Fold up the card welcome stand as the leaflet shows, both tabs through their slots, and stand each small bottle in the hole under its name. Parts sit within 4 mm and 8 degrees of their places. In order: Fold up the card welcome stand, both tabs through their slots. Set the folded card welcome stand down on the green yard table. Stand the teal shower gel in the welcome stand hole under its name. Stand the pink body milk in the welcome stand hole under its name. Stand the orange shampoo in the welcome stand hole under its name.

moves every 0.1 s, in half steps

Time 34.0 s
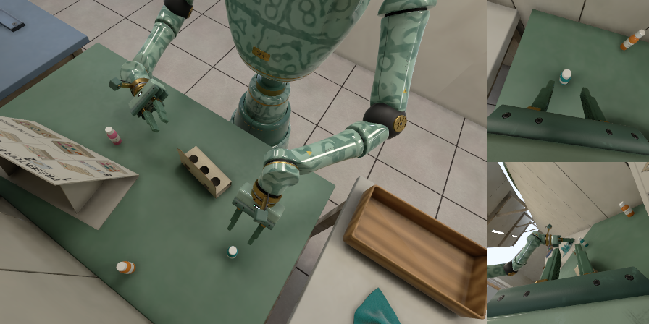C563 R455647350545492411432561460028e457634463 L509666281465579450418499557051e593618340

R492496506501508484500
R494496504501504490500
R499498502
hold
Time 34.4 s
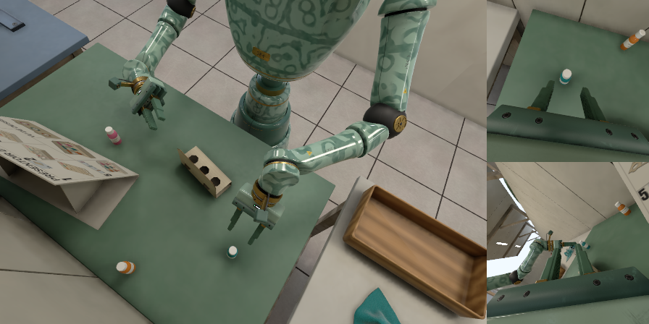C563 R454647351541490410436567463028e459635465 L509666281465579450418499557051e593618340

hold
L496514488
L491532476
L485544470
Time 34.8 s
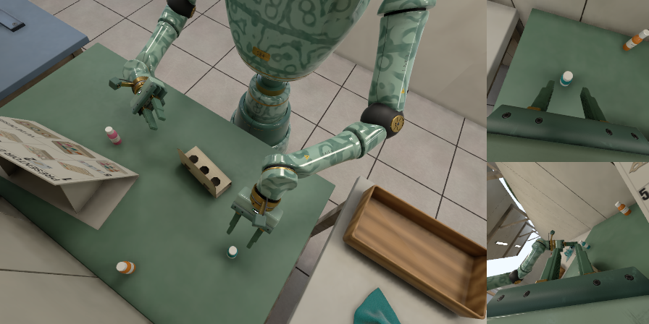C563 R454647351542490410436567463028e459635465 L508669278465580450418499557051e591618339

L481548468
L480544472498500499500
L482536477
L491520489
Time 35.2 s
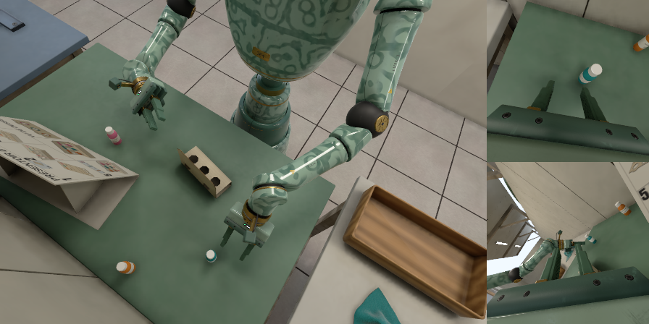C563 R454647351542490410436567463028e459635465 L504679272466580450418500557051e581617339

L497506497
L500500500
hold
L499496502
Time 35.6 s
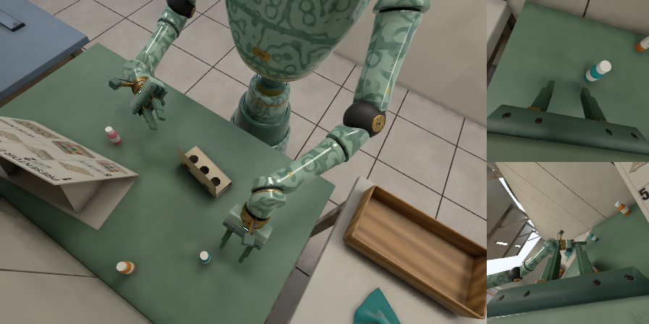C563 R454647351542490410436567463028e459635465 L504680271465579450418500557051e580617339

L505486510
L513472517
L519458525
L521450530
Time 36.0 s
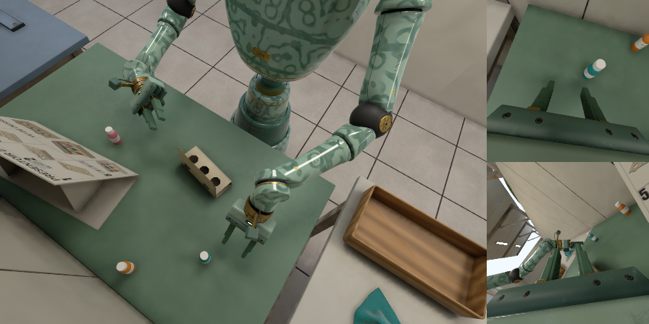C563 R454647351542490410436567463028e459635465 L506674275465579450418500557051e586618340

L520454528
L516466522
L509480511
hold
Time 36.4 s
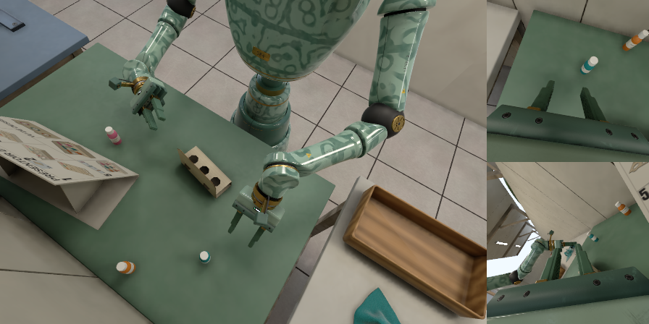C563 R454647351542490410436567463028e459635465 L510667280465579450418500557051e593619340

hold
hold
hold
R497498503500504494500 L485500499497502503500
R492496504502506488503 L468500500492504506500
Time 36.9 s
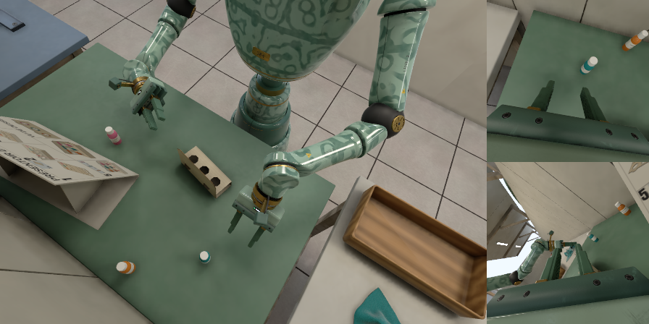C563 R454646351540489409436568464028e459635465 L508667279464579449418500557051e592619340

R487494506505508480500 L452502498489506509500
R483494507505510474500 L444502498485508512500
R482494509506512470500 L450500498486508510500
R480494508507514468500 L462500500489506507500
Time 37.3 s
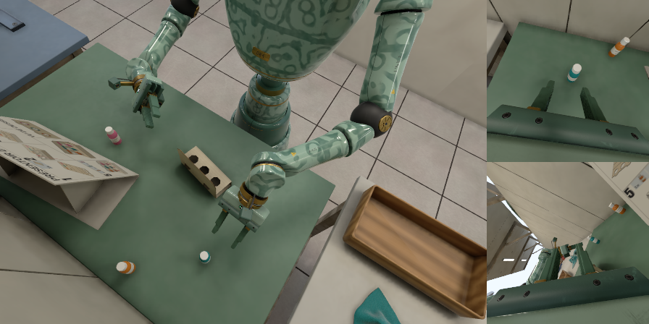C563 R450645352532486406447580471031e462636467 L498667279457571445421500561051e586620342

R482496509506514470500 L479500499492504504500
R485494507505512472500
R487496508503508478500
R490498505501506484500 L502498501
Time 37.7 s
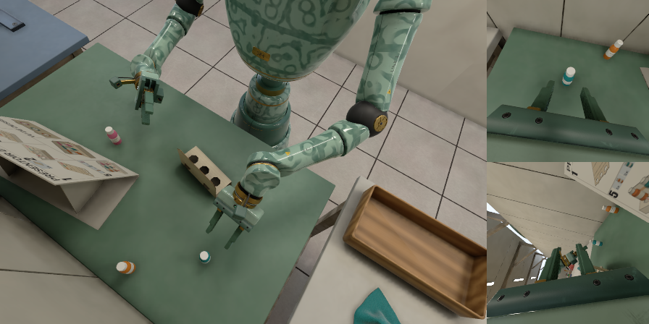C563 R447644354521485403462590478031e465637470 L495667279454569443422500563051e584620342

R495500502501504490500
hold
hold
hold
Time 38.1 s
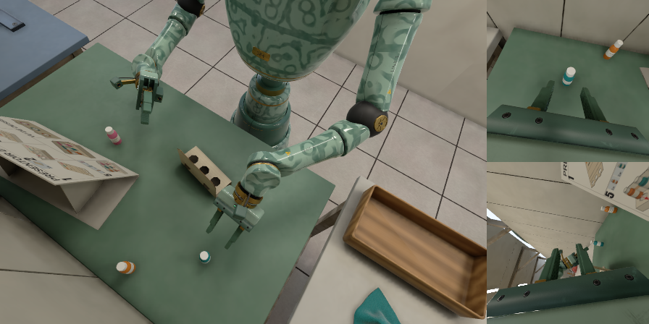C563 R446644354518485403466592479031e466637471 L495667279454569443422500563051e584620342

L487512489
L474526476
L469536468
L467542466
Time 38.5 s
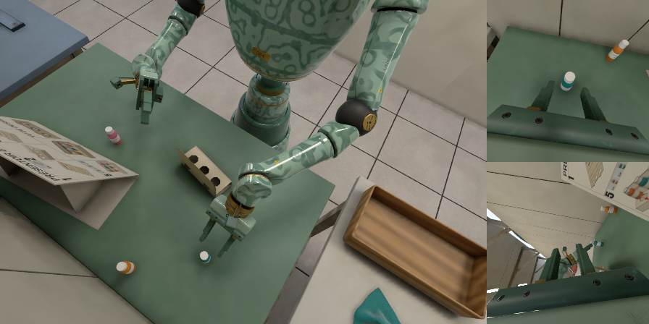C563 R446644354518485403466592479031e466637471 L490674273454569443422500563051e576619341

L470540469
L477532475
L488518485
L496504494
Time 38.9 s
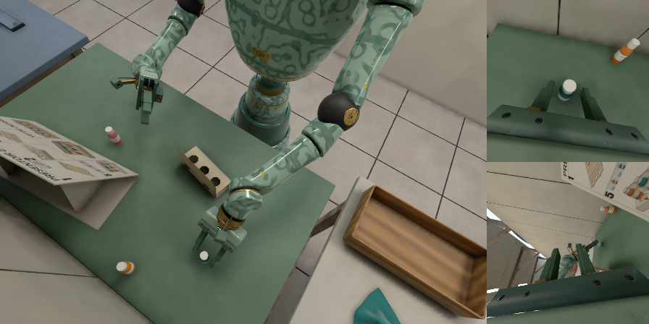C563 R446644354518485403466592479031e466637471 L486679269454569443422500563051e563614341

L500500500
hold
R497500501500500500503 L500500500500500500460
R495498502502502494500 L500498500500500500460
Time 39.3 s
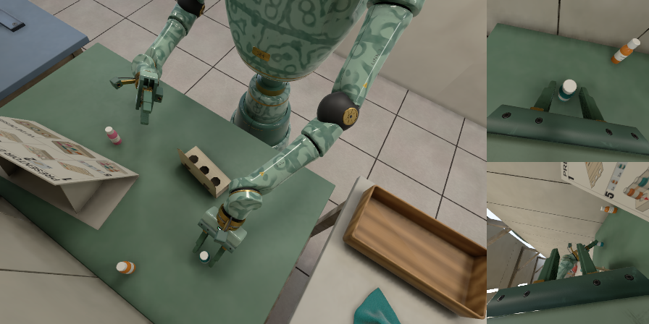C563 R446645354518485403466592479034e466637471 L485679269454569443422500563030e563614341

R492498504503506484500 L500498500500500500460
R487498506504510476500e521506507 L502498501500500500490
R482498509504512470500 L501498503500500500490
R478498509505512466500 L502500501500498500490
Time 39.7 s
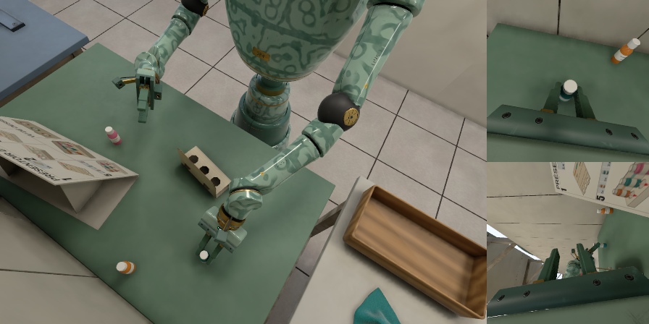C563 R443644355508485401483597484034e469638472 L486679269454569443422500563026e563614341

R478498509506514464503 L500496500
R477502511506514464500 L497476501
R478500509506514464500 L503454503e536500487
R478500509506514464500 L515438518499504502500
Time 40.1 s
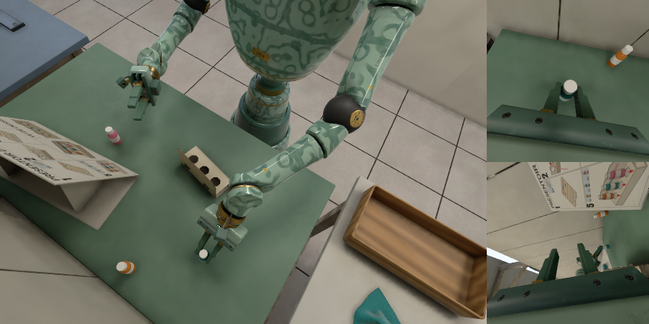C563 R438644357496489401505599489037e471638476 L485674269455569443422500562026e567614340

R478502509503514465500 L530434537500506500500
R478504509503514465500 L548456558500510500500
R478504509503514465503 L559484575500512500500
R478504509503514465500 L566500586500514500500
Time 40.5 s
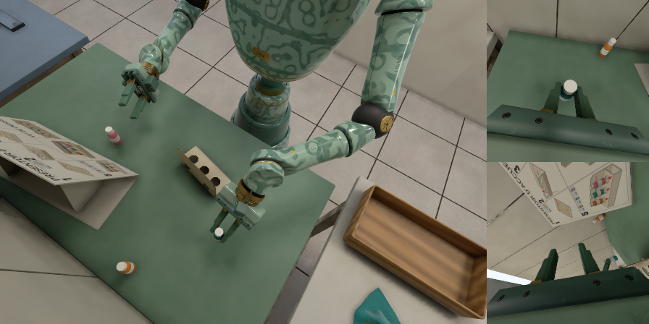C563 R433645359484495401530595490040e470637478 L495665281451568446426500567026e587619341

R478506509503514465500 L565500588502514501500e602512522
R478508509503516465500 L557502593502514501500e592504523
R480508510505516466500 L542502601500514500500e575504528
R480508510505516466500 L519502606500516500500
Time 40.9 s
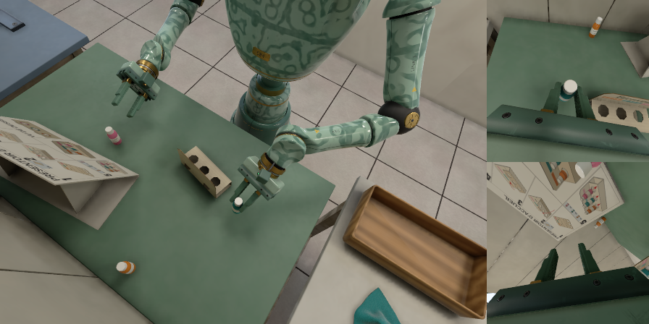C563 R428647361471505404555583487040e466635481 L507665303445568452434500575026e606621346

R478510509505516466504 L499502609500518500500
R478512507505516466500 L474502607500516500500
R480514508505518466500 L455502601500514500500
R482514509507518467500 L442502596500514500500
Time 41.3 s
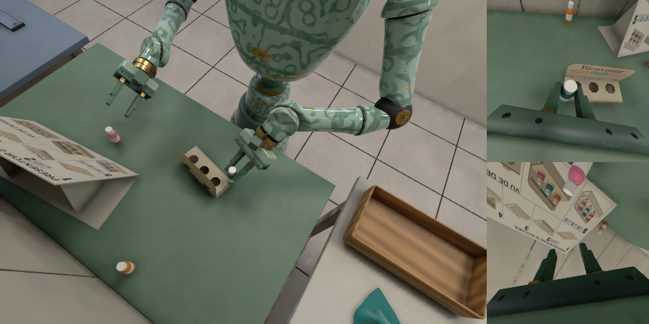C563 R423650363462517409573566482044e461633482 L501665325440568458443500582026e607626353

R485514507507518467500 L435500592500514500500
R483514507507518468500 L434500575500514500500e444522517
R485516507508518469503 L436504552502512501500e442512508
R487516508509518467500 L445504513e450504498
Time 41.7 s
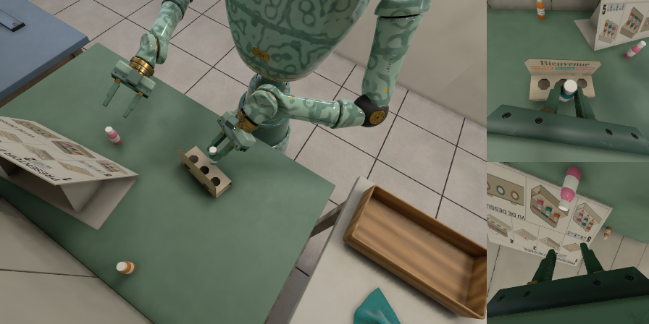C563 R420653364456532416584549475047e458632481 L487666339436568464451500587026e596631358

R487516508509520467500 L459504484e459496490
R487516506510520470500 L479502480
R489516507511520468500
R490516509511520468500
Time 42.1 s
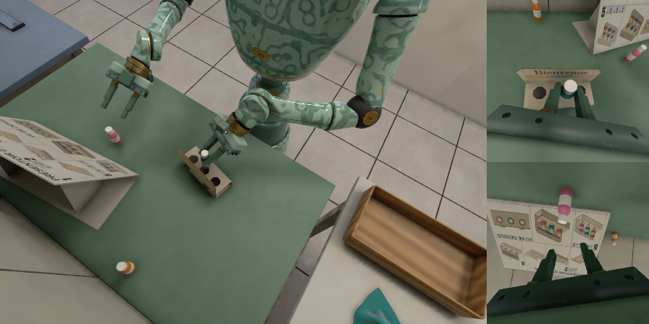C563 R417657366454549426589530465047e458633478 L483667336436568465451499587026e590631356

R490518511512520470503
R490518509512522470500 L500500500
R493516508512522470500
R495514509512522470500
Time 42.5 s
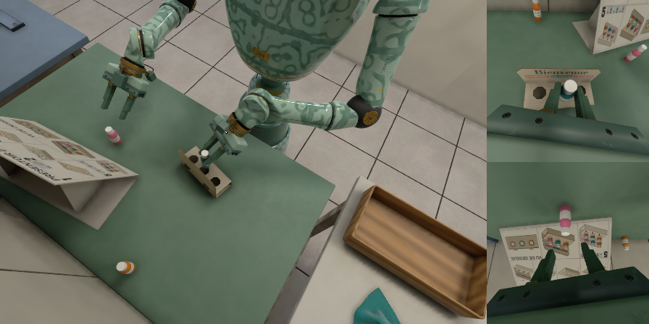C563 R415661368456565438587514453050e459634472 L483667336436568465451499587026e590631356

R494514511514522471500
R494516511514522471500
R494514511513520473500
R497510508512518479500
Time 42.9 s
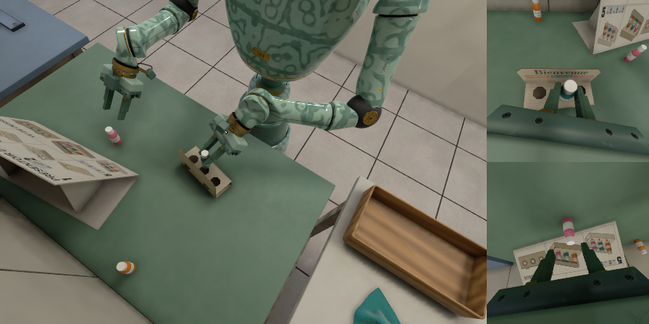C563 R414664370462578451580502440050e461636463 L483667336436568465451499587026e590631356

R500508506510512484500
R499504504505506491500
R499500502
hold
hold
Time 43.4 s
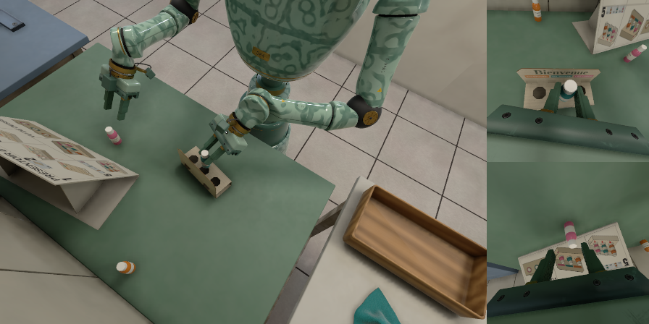C563 R414665371464582455578500437050e462636460 L483667336436568465451499587026e590631356

R496516488 L497504490
R489534475 L494512481
R484546467 L493518483
R481552468 L496522492
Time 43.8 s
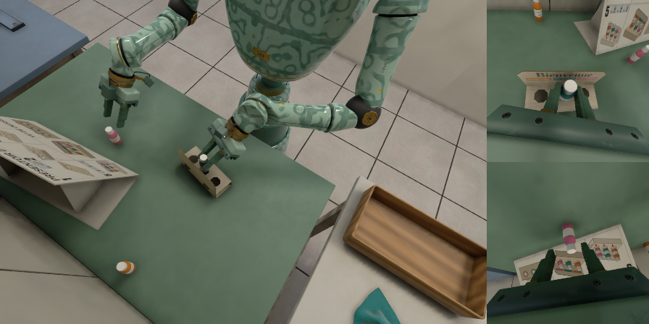C563 R412671366464582456578500437050e460635456 L482669333436568465451499587026e589630356

R482548473 L499526497498500499500
R482538479 L502532501
R489522488 L502534501
R497508497 L500534500
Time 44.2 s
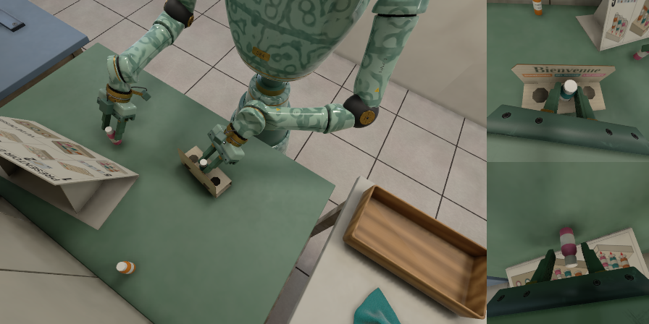C563 R408680362464582456578500437050e458634451 L482676333436568464451500587026e589631357

L500520500
L501506503
hold
hold
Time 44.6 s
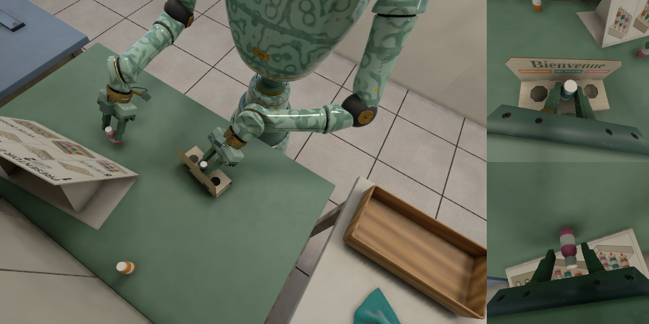C563 R408680362464582455578500437050e458634452 L482679333436568464451500587026e588631358

R500500500500502500460 L500500500500500500512
R500500500500502500460
R500498500500500500468
hold
hold
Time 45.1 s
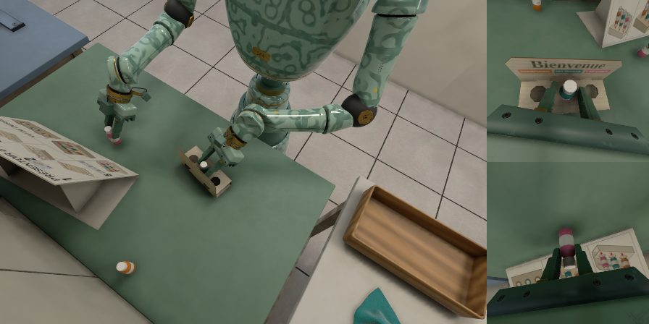C563 R408680362464582456577500437026e459634451 L482679333436568464451500587038e588631358

hold
L502496501
L507480504
R500496500 L516462508
R502476501 L528442510e532492486
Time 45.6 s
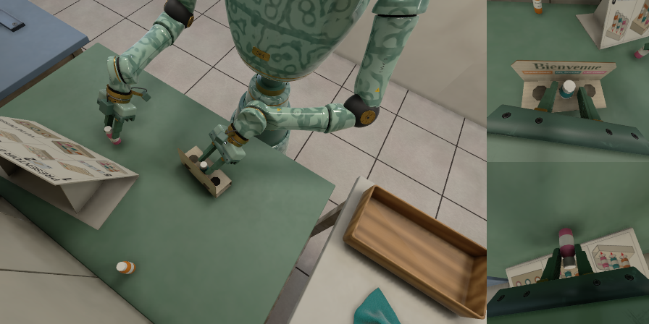C563 R408680362464582456577500437026e459634451 L483675334436568464451500587038e590631357

R504454499 L544432507500500500505
R520436496500498500500 L565442495
R541430493500496500500 L584464482500500500504
R572452488500494500500 L592476477
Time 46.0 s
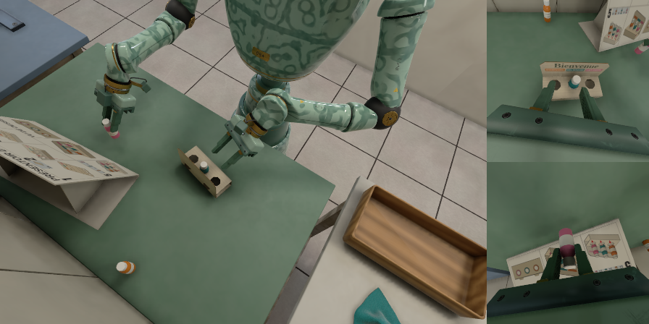C563 R412667361464582455578500438026e460635451 L496663333436568464451500587047e604627354

R596482484500492500500 L589482475500500500503
R608498480500492500500e549514498 L573486478
R608500480500492500500 L551490486
R606500481500490500500 L527494490
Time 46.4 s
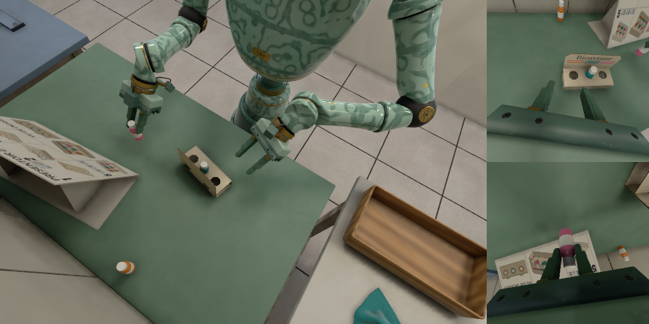C563 R431665357466582453581500442026e471638450 L511660329436568464451500587050e619620351

R608502482500490500500
R608500480500490500500
R608500480502490501500
R608500482501490498500e548502489
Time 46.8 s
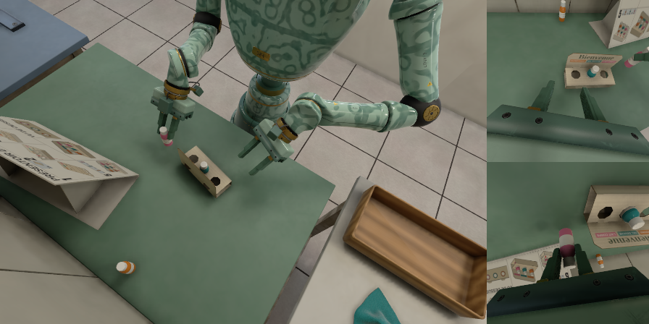C563 R457665353470582451586500449026e483639448 L513660328436568464451500587050e620619351

R604500480501492498500e539500490
R591502474500492500500e523498482
R570504467500492500500e505494474
R525504464e487492470
